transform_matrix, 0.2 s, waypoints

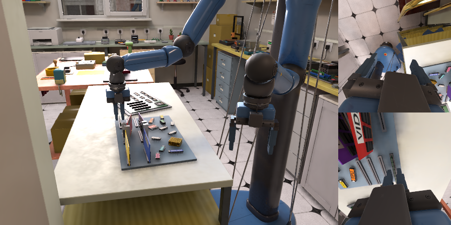R 601 -169 45, 0 0 -100, 99 -17 0, 15. L 354 365 114, 1 1 -100, 81 -59 0, 94. Base. Camera 827 879 477, -37 -85 -37, -92 40 0
right matrix: 0.169 0.986 0.001 0.601 0.986 -0.169 -0.002 -0.169 -0.002 0.001 -1.000 0.045; gripper: 0.015
left matrix: 0.589 0.808 0.012 0.354 0.808 -0.589 0.011 0.365 0.016 0.004 -1.000 0.114; gripper: 0.094
base: 0.000 0.000 0.000

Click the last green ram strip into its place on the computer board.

right matrix: 0.169 0.986 0.001 0.600 0.986 -0.169 -0.002 -0.169 -0.001 0.001 -1.000 0.037
